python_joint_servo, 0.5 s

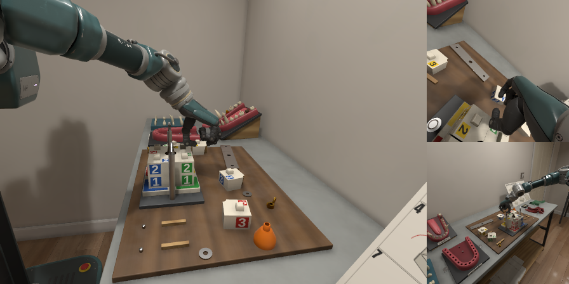R joints 113 64 -123 113 60 -54 64, 552 -255 934, -1 0 -100, 100 -6 -1, 14, tips 17 26 107, 17 67 108, 7 43 70, -10 40 61, -22 40 56. Torso joints 661. Camera 378 -785 1151, 34 88 -34, 94 -35 5
arm.servo_j([1.970, 1.123, -2.155, 1.969, 1.053, -0.939, 1.112])
arm.gripper.move(0.014)
arm.move_thumb(0.017, 0.026, 0.107)
arm.move_index(0.017, 0.067, 0.108)
arm.move_middle(0.007, 0.043, 0.070)
arm.move_ring(-0.010, 0.040, 0.061)
arm.move_little(-0.022, 0.040, 0.056)
torso.move(0.661)

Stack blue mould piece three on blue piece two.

arm.servo_j([1.810, 1.039, -2.117, 1.625, 1.211, -0.697, 0.771])
arm.move_thumb(0.018, 0.026, 0.107)
arm.move_index(0.017, 0.068, 0.108)
arm.move_middle(0.006, 0.044, 0.074)
arm.move_ring(-0.010, 0.040, 0.066)
arm.move_little(-0.022, 0.039, 0.059)
